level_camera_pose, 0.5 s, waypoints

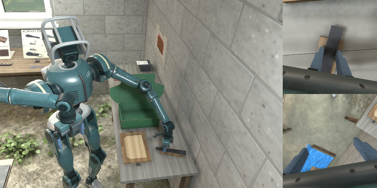R -264 816 746, 0 100 0, 62 0 79, 110. L 236 1275 1116, 0 100 0, 13 0 99, 29. Base. Camera 2064, 3 59 81, 100 -6 0
R434704437500600500562500579110 L559819529500600500513500599029 B500500500

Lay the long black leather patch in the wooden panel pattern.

L559810529500600501513500599023
